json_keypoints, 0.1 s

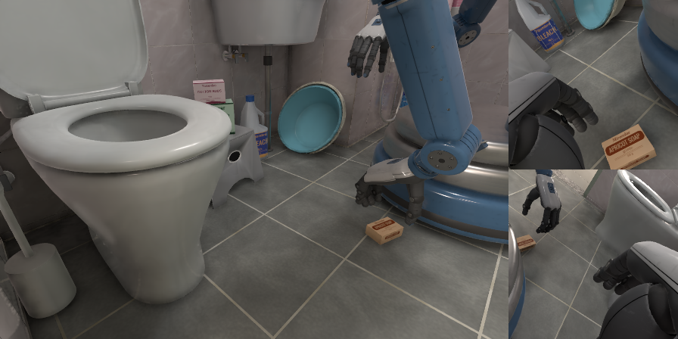R 375 40 428, 0 1 -100, 0 100 1, 136, tips 21 -16 175, 30 148 177, 6 149 178, -18 150 173, -40 147 146. L 92 457 133, -5 -16 -99, -94 34 -1, 89, tips 21 -11 176, 30 -121 178, 6 -122 178, -18 -122 173, -39 -125 155. Camera -80 1160 574, 63 -63 -45, -71 -70 -2
{"right": {"points": [375.7, 38.5, 547.7, 375.2, -38.5, 426.9, 374.9, 117.8, 428.4], "thumb": [21.3, -15.5, 175.3], "index": [29.9, 148.5, 177.0], "middle": [5.7, 149.2, 177.9], "ring": [-17.8, 149.7, 172.7], "little": [-39.9, 147.0, 145.8]}, "left": {"points": [97.5, 476.9, 250.7, 40.5, 475.7, 131.9, 143.1, 438.7, 133.1], "thumb": [21.5, -11.1, 176.4], "index": [30.1, -121.1, 178.1], "middle": [5.5, -121.8, 178.2], "ring": [-18.0, -122.1, 172.8], "little": [-39.0, -125.5, 155.3]}}

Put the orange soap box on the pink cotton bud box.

{"right": {"points": [375.8, 38.6, 547.5, 375.4, -38.6, 426.9, 375.0, 117.7, 428.2], "thumb": [21.2, -15.5, 175.3], "index": [29.9, 148.4, 177.0], "middle": [5.6, 149.1, 178.0]}, "left": {"points": [82.3, 473.9, 240.6, 25.2, 472.4, 121.8, 128.5, 436.2, 123.0], "index": [30.1, -121.3, 178.1], "middle": [5.6, -121.9, 178.2], "ring": [-18.0, -122.2, 172.8]}}
